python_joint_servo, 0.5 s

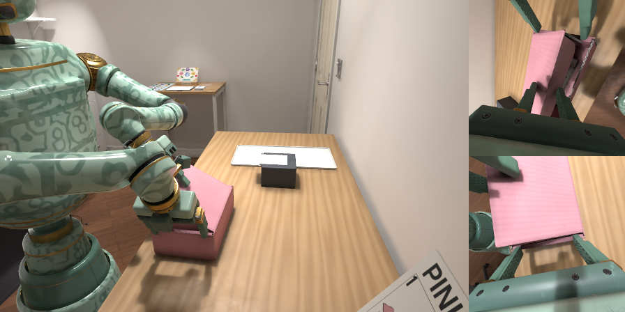R joints 91 31 -97 77 129 -75 -37, 548 -102 82, -5 41 -91, 99 15 1, 100. L joints 71 10 -77 107 80 -136 50, 492 5 122, 59 8 -80, -79 -13 -59, 38. Torso joints 331. Base. Camera 827 -541 474, -29 87 -40, 95 31 -3
right.servo_j([1.594, 0.533, -1.700, 1.346, 2.258, -1.317, -0.651])
right.gripper.move(0.100)
left.servo_j([1.240, 0.181, -1.345, 1.870, 1.400, -2.369, 0.878])
left.gripper.move(0.038)
torso.move(0.331)
base.move(0.000, 0.000, 0.000)

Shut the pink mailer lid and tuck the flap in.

right.servo_j([1.588, 0.526, -1.706, 1.336, 2.256, -1.321, -0.651])
left.servo_j([1.192, 0.182, -1.479, 1.930, 1.145, -2.384, 0.955])
left.gripper.move(0.039)
